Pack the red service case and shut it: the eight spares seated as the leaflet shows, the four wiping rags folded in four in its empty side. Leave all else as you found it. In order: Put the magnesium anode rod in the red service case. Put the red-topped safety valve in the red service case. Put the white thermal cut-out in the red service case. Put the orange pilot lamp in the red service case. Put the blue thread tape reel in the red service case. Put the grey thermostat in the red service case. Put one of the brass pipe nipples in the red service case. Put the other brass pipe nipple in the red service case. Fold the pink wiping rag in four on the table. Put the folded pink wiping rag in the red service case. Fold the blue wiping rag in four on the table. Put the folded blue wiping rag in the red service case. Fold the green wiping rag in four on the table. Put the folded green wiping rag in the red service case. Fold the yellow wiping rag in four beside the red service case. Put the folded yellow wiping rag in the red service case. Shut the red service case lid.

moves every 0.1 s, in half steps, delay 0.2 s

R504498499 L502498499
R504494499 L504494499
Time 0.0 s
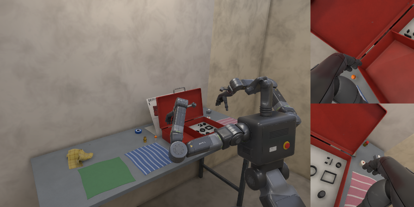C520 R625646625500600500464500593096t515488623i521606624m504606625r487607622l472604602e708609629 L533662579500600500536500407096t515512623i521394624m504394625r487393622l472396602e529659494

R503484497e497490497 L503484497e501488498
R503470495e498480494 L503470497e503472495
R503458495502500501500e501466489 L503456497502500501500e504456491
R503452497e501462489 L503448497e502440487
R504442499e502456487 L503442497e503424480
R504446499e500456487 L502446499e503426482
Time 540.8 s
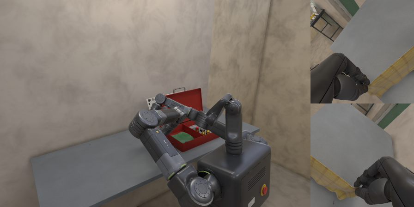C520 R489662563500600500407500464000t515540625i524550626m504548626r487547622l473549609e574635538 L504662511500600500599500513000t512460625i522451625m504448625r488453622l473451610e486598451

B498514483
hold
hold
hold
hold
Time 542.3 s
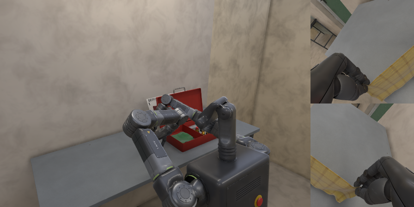C520 R496662563500600500403500475000t515540625i524550626m504548626r487547622l473549609e579635529 L505662510500600500600500502000t511460625i522451625m504448625r488453622l473451610e480598452

R537498470500532500500 L471498473500534500500
R537498470500534500500 L470498475500534500500
R535498469500534500500 L469498478500534500500
R534498467500532500500 L472498481500532500500
R532496466498532501500 L474498483500532500500
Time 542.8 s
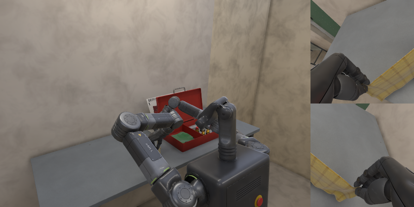C520 R504662558500600500400500497000t515540625i524550626m504548626r487547622l473549609e597641535 L499662504500600500598500479000t511460625i522451625m504448625r488453622l473451610e469597442

R532498466498534501500e545494504 L475498484500532500500e464504454
R531498464500534500500 L473498485500534500500
R532496461500534500500 L473498487500534500500
R530496460500534500500 L474498489502534499500
R530498460500534500500 L477498492502532499500
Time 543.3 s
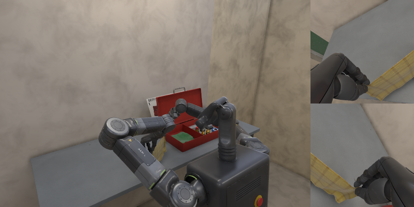C520 R512662550500600500403500526000t516540625i524550626m504548626r487547622l473549609e609641537 L492662501500600500588500452000t511460625i522451625m504448625r488453622l473451610e460598431

R529498458499534498500 L477498492500532500500
R529498456499534498500 L479498494500534500500
R527498457500532500500 L480498495500534500500
R526498455500532500500 L482498495500534500500e478516461
R525498451500534500500 L486498494500532500500
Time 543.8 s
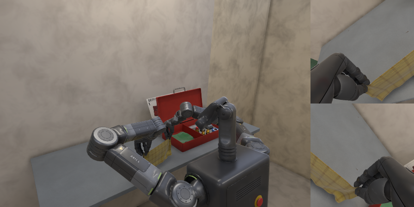C520 R520662539500600500416500555000t516540625i524550626m504548626r487547622l473549609e614639537 L485662499500600500568500427000t511460624i522451625m504447626r488453622l473451610e451603420

R528498446498532499500 L494498487502530499500
R535500442498522499500e498486499 L510502470500520500500
R540502436 L526502453498510499500
R547504432497502497500 L540504438
R549510432 L546508435497500497500
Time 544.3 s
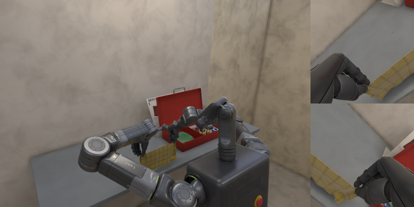C520 R527662527500600500433500574000t516540625i524551626m504548626r487547622l473549609e614637537 L483663496500600500548500412000t511460624i522451625m504447626r488453622l473451610e446607411

R541522442494500495500 L541524442495500497500e499496488
R531540456493500496500 L531540456493500496500
R517560474490500493500 L519560472490500495500
R509576489490500493500 L509574487490500493500
R502582499490500493500 L501584498490500493500
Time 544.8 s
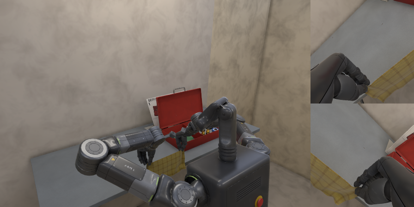C520 R537667512502600497434504575000t516540625i524551626m504548626r487547622l473549609e617638537 L492667482502600497546496412000t511460624i522451625m504447626r488453622l473451610e446607407

R497582505492500494500e512540497 L495582506492500494500e491538526
R487568518 L487568518
R478552533498500499500 L477550534498500499500
R467534551 L465534550498500499500
R456518563498500499500 L456520563
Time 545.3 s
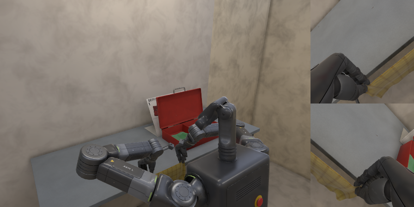C520 R537686512508599489435513575000t516540625i524551626m504548626r487547622l473549609e618648536 L493686482507599489546487412000t511460624i522451625m504447626r488453622l473451610e444615413

R452510570 L452510570e505508524
R452508570 L450506571499500498500e508508529
R452506570498500499500 L452504570497500497500e509506531
R452504572495500497500 L452504570495500497500
R450504573494500495500e456494500 L452506570495500497500
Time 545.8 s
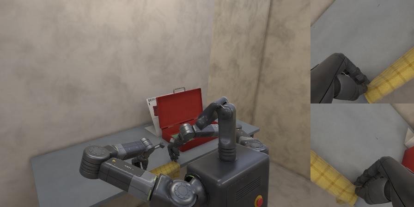C520 R527692527509599487435516574000t516540625i524551626m504548626r487547622l473549609e615651536 L482692497509599487546485412000t511460624i522451625m504447626r488453622l473451610e444620419

R450502573495500497500e451490497 L450504571494500495500
R450502573495500497500 L450504571494500495500
R453502568495500497500 L453504568495500497500
R462502555497500497500 L462504555497500497500
R474500539498500499500 L474500539
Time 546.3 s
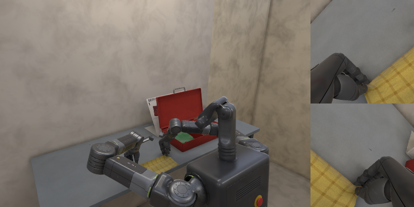C520 R515694544512598482436521573000t516540625i524551626m504548626r487547622l473549609e603650535 L471694513512598482545478413000t511460624i522451625m504447626r488453622l473451610e448623429

R487498520 L487498518500500500500
hold
hold
L501498498500500500500
hold
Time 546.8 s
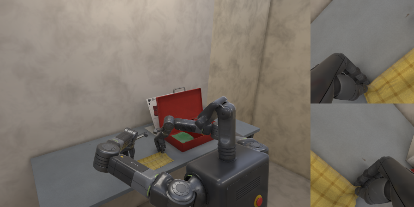C520 R508695554514597479436525573000t516540625i524551626m504548626r487547622l473549609e596650534 L464695524514597480545475414000t511460624i522451625m504447626r488453622l473451610e451627436

hold
R500496500t501519492i496489495m500496497r500503500l499503500 L499496498t506481492i498510496m501505497r499497500l499498500
R501494498t500502498i497502500m499510500r499511501l497511502 L501494498t505498498i500494501m500493500r499489501l495487502
R501492498t499482500i499519501m500527502r499529502l498523501 Lt504518500i500477501m500482500r498471502l498474501
Rt500475500i499523500m500527500r499527500l500524500 L502494499t505525500i500472501m500477500r499471501l501473499
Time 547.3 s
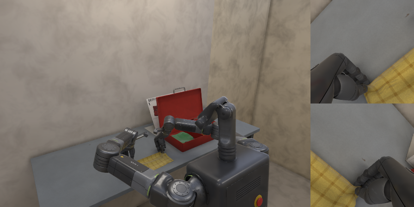C520 R508695554514597480436525573000t516540625i524551626m504548626r487547622l472549609e596650534 L464695524514597479545475414000t511460624i521451625m504447626r487452622l473450610e451627436

R500494500t500476500i499520499r501519499 L500496500t502525501i499477499m500483500r501481499
R499496502t500488499i498513498m500508498r501508498l501509499 L499496502t501512500i500487499m500490500r502493498l502492498
R495496506t500496500i499506499l501506499 L495496506t500504500i500496499
R492496509 L495494510
R491492511 L493494512
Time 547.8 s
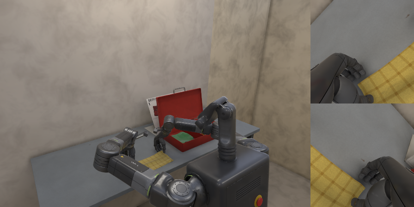C520 R508694554514597480436524573045t515516624i522576625m504577625r487578622l471577610e595649534 L463694524514597479545475414047t515485625i521423626m504423626r487422622l472420609e451627436

R491490513 L491490513
R493480512 L493482510t500499500
R494472508 L494472508
R497458503 L499458504e507480504
R502452499500498500500 L500450500e507474502
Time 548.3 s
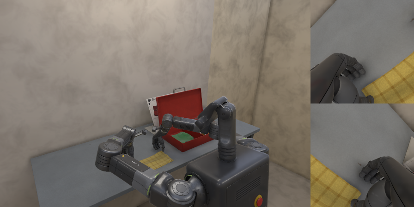C520 R506692558514597480436525573049t515515624i521579625m504578625r487579621l472581609e592648534 L461693527514597479545475414049t515485624i521422625m504421626r488421622l472420609e452627438

R506460492501492502500 L503458497502508501500
R510476483503484503500 L507476494504516501500
R512486471504474505500 L508486491507524502500
R515484466504468507500 L510486491509528502500
R519484465503466510500e538502508 L509482489509530502500
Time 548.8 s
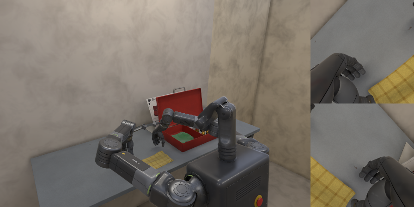C520 R506684557514597481432523569049t515515624i521579625m504578625r487579621l472581609e593645534 L461684528513597480540477412048t515485624i521422625m504421626r488421622l472420609e452623437

R518484463503466510500e535502506 L511482488509530502500
R518484463504464507500e535502504 L511482488511532501500
R517484464504464507500 L511484488509532502500
R517484466505464509500 L509484489509532502500
R517484466503466510500 L510484491509530502500
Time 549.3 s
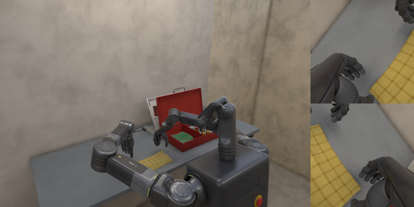C520 R509681550512599487415516550049t515515624i521579625m504578625r487579621l472581609e602645536 L463681526507599484520483403048t515485624i521422625m504421626r488421622l472420609e449624431

R519484465502466508500 L509484489510530499500
R518482463504466507500 L509484489508532500500
R518484463504466507500 L509484489509532502500
R517484466505464509500 L511484488509532502500e494504485
R517484466502464508500 L511484488509530502500
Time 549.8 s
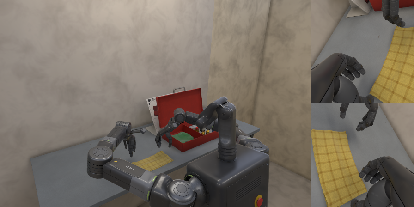C520 R514677541507600495402508520049t515515624i521579625m504578625r487579621l472581609e609647536 L465677524503600492490492401048t515485624i521422625m504421626r488421622l472420609e446626427

R517484466502466508500 L509484489509530502500
R515486473502472506500 L508488491508524500500
R511490480502480506500 L505490494506518500500
L503492497
L503496497500504500500
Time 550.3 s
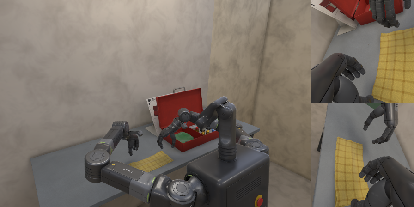C520 R517674533501600500400501491049t515515624i521579625m504578625r487579621l472581609e615649536 L467674522500600499465499406048t515485624i521422625m504421626r488421622l472420609e444628423

R501498498
hold
R501498498
R498500494502496499500 L504500501500504500500
R491504490502488499500 L510504507500512500500
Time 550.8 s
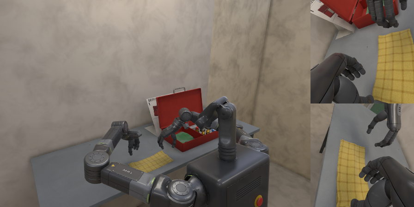C520 R518673532500600500401500487049t515515624i521579625m504578625r487579621l472581609e615649536 L468673521500600500461500408048t515485624i521422625m504421626r488421622l472420609e444629423

R482508482500480500500 L518508513500520500500
R477514478500474500500 L526510517500528500500
R473516472500472500500 L531512520500534500500
R473516470500470500500 L531512520500534500500
R473514472500470500500 L531512520500534500500
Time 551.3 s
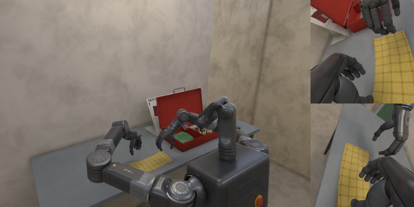C520 R515675529500600500403500476049t515515624i521579625m504578625r487579621l472581609e611650536 L471675524500600500450500413048t515485624i521422625m504421626r488421622l472420609e446631427

R473514472500470500500e457504496 L531512520500534500500
R471516473500470500500e457504496 L531516522500534500500
R469520474500470500500 L531518522502534499500
R470526475500478500500 L533522522502528499500e532514545
R472534477 L535530519500518500500
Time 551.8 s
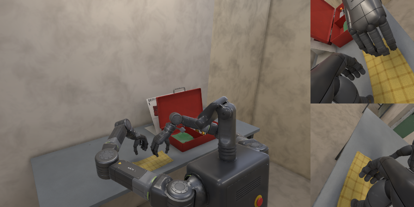C520 R508679523500600500412500452049t515515624i521579625m504578625r487579621l472581609e601652535 L478679529500600499427500432048t515485624i521422625m504421626r488421622l472420609e451636439

R475540480 L532538516501508502500
R478546481 L529550512
R484542488 L522548510
R491536492 L512540505500500500500
R499524498 L504526501
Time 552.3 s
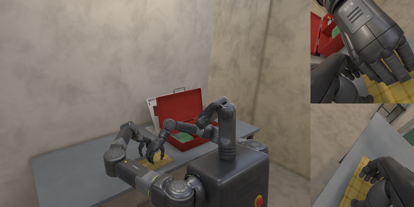C520 R501688518500600500418500443049t515515624i521579625m504578625r487579621l472581609e594657533 L486688534500600500418500443048t515485624i521422625m504421626r488421622l472420609e457641446

hold
hold
hold
L501498498
hold
